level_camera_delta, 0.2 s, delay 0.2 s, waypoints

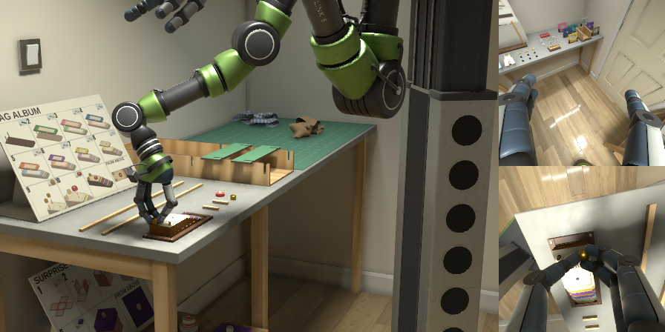R -219 499 1542, -1 100 0, -87 -1 49, 2, tips 0 -11 143, 12 13 146, -12 4 144. L -141 24 1007, -73 57 -38, -47 -1 88, 126, tips 0 75 145, 12 -74 147, -12 -74 147. Base. Camera 547, 0 24 97, 100 0 0

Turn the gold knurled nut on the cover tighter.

R500499500500501500498t500503499i500496499m500499500 L500500501501500500500 B500500500
